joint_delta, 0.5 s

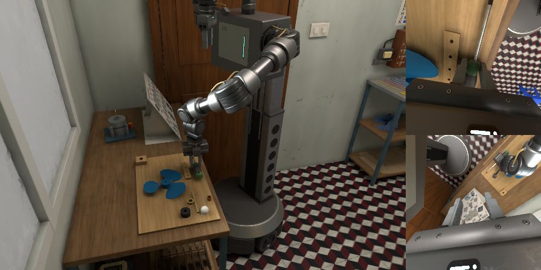R joints 152 -3 -102 110 -46 52 -87, 312 46 532, 0 0 -100, 82 58 0, 48. L joints 77 18 -117 93 -60 -14 -128, 460 154 32, -1 0 -100, -93 38 1, 26. Torso joints 850. Base. Camera 1038 1063 842, -48 -71 -52, -82 57 -2

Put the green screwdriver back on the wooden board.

R500500499500500500499500 L491498497488508497491490 B500500500
